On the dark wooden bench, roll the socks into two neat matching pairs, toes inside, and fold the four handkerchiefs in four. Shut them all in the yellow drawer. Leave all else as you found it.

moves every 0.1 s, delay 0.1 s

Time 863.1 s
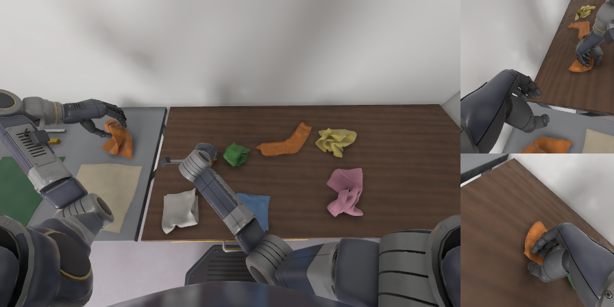C557 R475663343500600505505495600015t515532624i521562626m504562625r488561622l473563609e525625254 L408617348519597515424525440040t515481625i521426626m504425625r488425622l472423609e415615277 E500557

Rt500504500i500494500m500496500r500495500l500495500
Rt500504500i500494500m500496500r500495500l500495500
Rt500504500i500493499m500496500r500495500l500495500
Rt500504500i500493499m500496500r500495500l500495500
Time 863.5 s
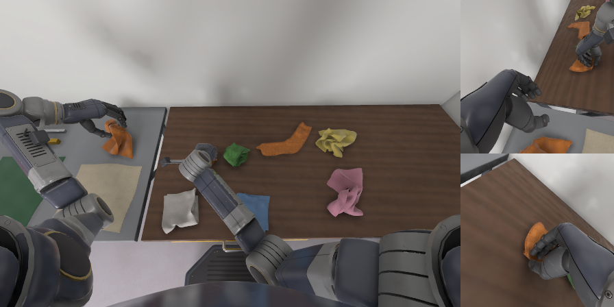C557 R475663343500600505505495600004t515537624i521556626m504557625r488555622l472557609e525625254 L408617348519597515424525440040t515481625i521426626m504425625r488425622l472423609e415615277 E500557

Rt500504500i500494499m500496500r500495500l500495500
Rt500504500i500495500m500496501r500495500l500495500
Rt500505500i500495499m500496500r500495500l500495500
Rt500505500i500495499m500495500
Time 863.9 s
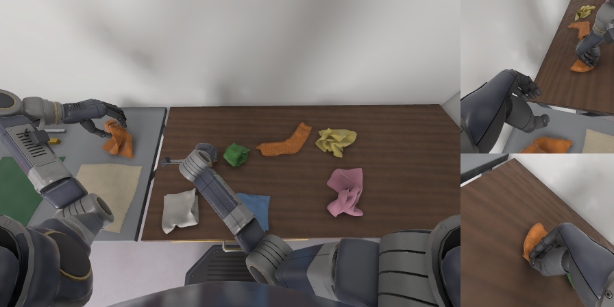C557 R475663343500600505505495600000t515541625i521551626m504552625r488549622l472550609e525625254 L408617348519597515424525440040t515481625i521426626m504425625r488425622l472423609e415615277 E500557

R501504498t500506500m500495500
R501504498t501508497i500496498m500499499
Rt503525489i498487494m501495496
Rt506540479i497478489m501489494
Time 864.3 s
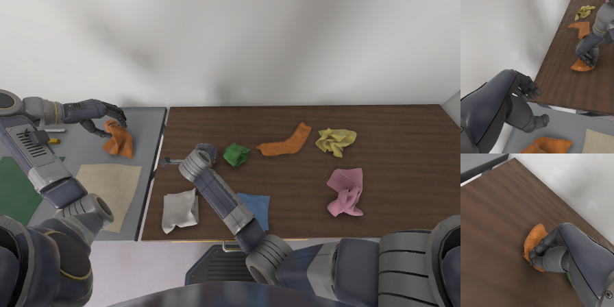C557 R474663343500600505504495600000t513544624i520550625m504549624r488547622l472549609e525625254 L408617348519597515424525440040t515481625i521426626m504425625r488425622l472423609e415615277 E500557

Rt507541477i498475488m501488495
R503504499
hold
hold
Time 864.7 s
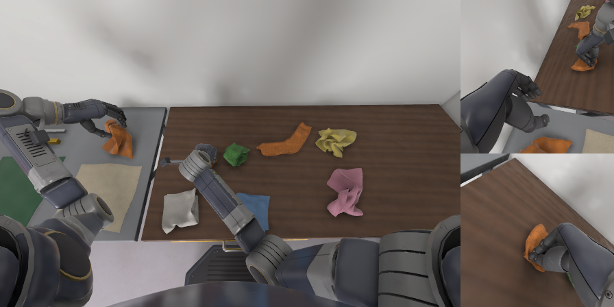C557 R474663343500600505504495600000t512548624i521548625m503549625r488547622l472549609e525625254 L408617348520597515424525440040t515481625i521426626m504425625r488425622l472423609e415615278 E500557

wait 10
R502505498
hold
hold
hold
R503502499
R503499499
R503496499
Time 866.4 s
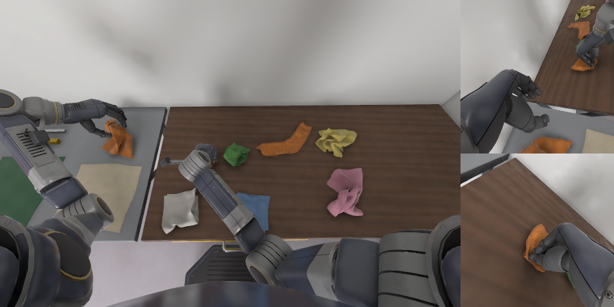C557 R475663343500600505504495600000t512548624i521548625m503549626r488547622l472549609e525625254 L408617348520597515424525440040t515481625i521426626m504425625r488425622l472423609e415615277 E500557

R502494499
R502492499
R501491499500500500500
R501491500
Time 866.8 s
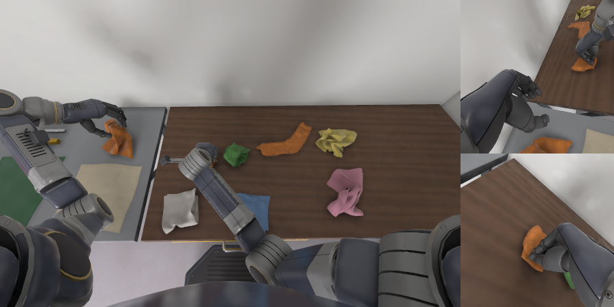C558 R475660342500600504504496600000t512549623i521548625m503549626r488547622l472549609e524625254 L408616348519597515424525440040t515481625i521426626m504425625r488425622l472423609e415615277 E500557

R501491500m503488493
R501490500
R501489500
R501488500t503493502i500503501m502502500r500504500l500504500
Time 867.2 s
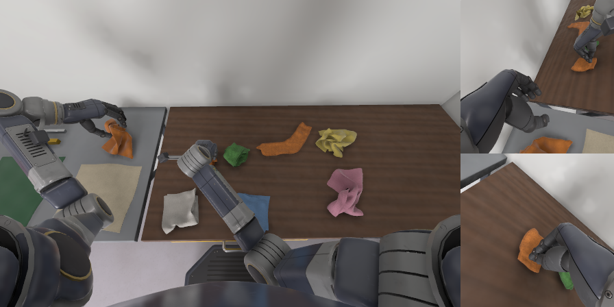C557 R475656343500600504504496600000t512550623i521548625m502549625r488547622l472549609e523624255 L408617348519597515424525440040t515481625i521426626m504425625r488425622l472423609e415615277 E500557

R502488500
R502487500t503495501m502501500
R501486500t502498500
R500485501501501500500t502501499i500498499
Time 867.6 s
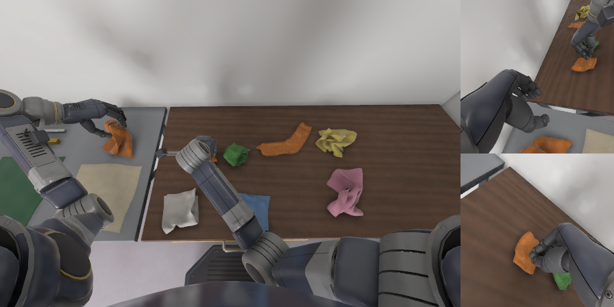C557 R475650343500600504505496600000t513545624i522551626m504551626r488550622l472553609e522623256 L409617348520597515424525440040t515481625i521426626m504425625r488425622l472423609e415615277 E500557

R501484502t501501499
R501484502502500500500t501499500i500499500
R501484502t501499500
R501483503502500500500m499500500
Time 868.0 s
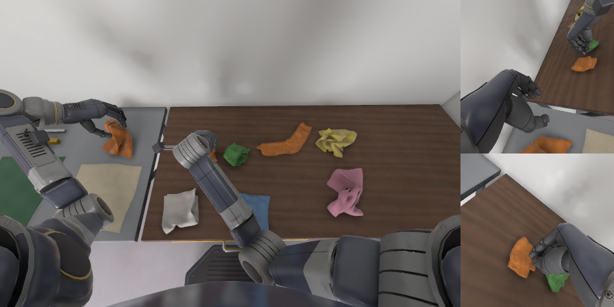C557 R475644344501600506505494600000t513545623i522551626m504550626r488551622l472553609e520622257 L409617348520597515424525440040t515481625i521426626m504425625r488425622l472423609e415615277 E500557

R500482504502500500500i500499500
R500482504502500500500t500499499
R501482504502500500500m500501500
R502482504502500500500t500499500i500501500
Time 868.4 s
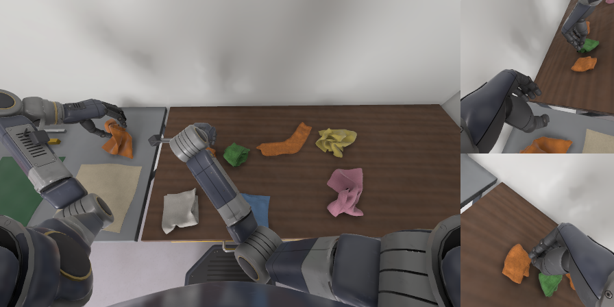C557 R475636347501600509505491599000t513544623i522550626m503550625r488551622l472553609e518621259 L408617348520597515424525440040t515481625i521426626m504425625r488425622l472423609e415615277 E500557

R501481504503500500500t501501500i501500500
R501481504
R501482503502500500500
R501481502502499500500t501501499i500502500
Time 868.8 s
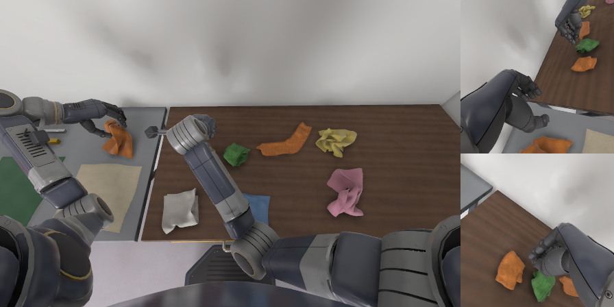C557 R475628349501599513505487599000t513544623i523549625m503552626r488551622l472553609e515619261 L408617348519597515424525440040t515481625i521426626m504425625r488425622l472423609e415615277 E500557

R501481501502497500500e492495502
R501482501502496500500m500499499
R501482501501496500500
R503482501501496500500
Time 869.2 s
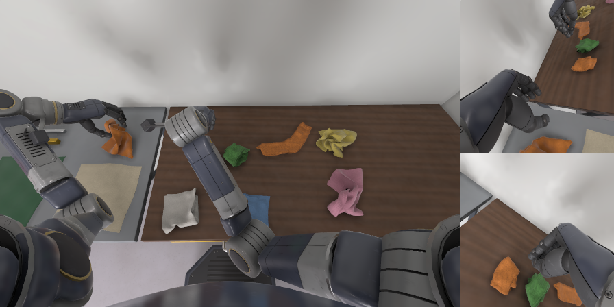C558 R475620350500599515500485599000t512543622i522548625m503551625r488551622l472553609e512616262 L409616348520597515424525440040t515481625i521426626m504425625r488425622l472423609e415615277 E500557

R503483501501496500500m501499500
R502484501501496500500
R502484501501496500500i501503501
R503485500501496500500
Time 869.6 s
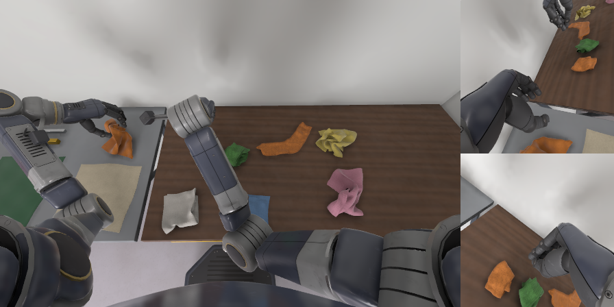C558 R476613351500599516494484598000t512543622i522548625m503551626r488551622l472553609e511615265 L408616348519597515424525440040t515481625i521426626m504425625r488425622l472423609e415615277 E500557

R503486500501496500500
R502487500501496500500
R502487500500497500500
R503488500500497501500m500498499
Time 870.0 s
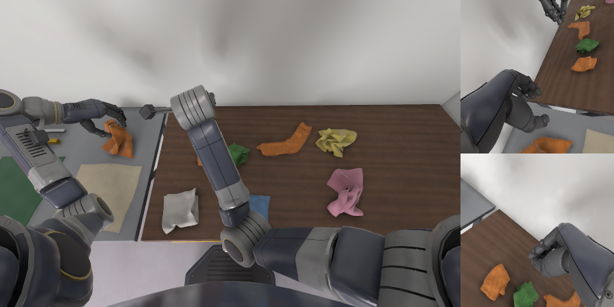C558 R477607351499599517488483598000t513543622i523549625m503551626r488551622l472553609e510613267 L409616348519597515424525440040t515481625i521426626m504425625r488425622l472423609e415615277 E500557

R503489500501497501500
R503490499501498500500
R502490499500498500500
R502491499500498500500
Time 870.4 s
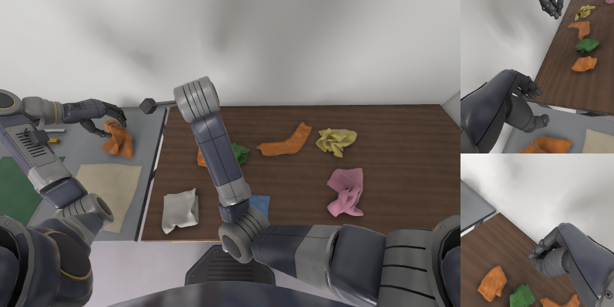C558 R477602352498598518485482597000t513543622i523549625m503551625r488551622l472553609e509611268 L409616348519597515424525440040t515481625i521426626m504425625r488425622l472423609e415615277 E500557

R502492499501498500500
R502492499501498500500
R502492499
R502493499500498500500
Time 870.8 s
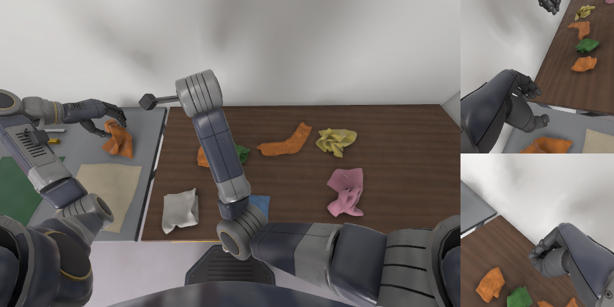C558 R478599352497598518482481597000t513543622i523549625m503551625r488551622l472553609e508610269 L409616348520597515424525440040t515481625i521426626m504425625r488425622l472423609e415615277 E500557

R502493499
hold
Ri500501500
hold
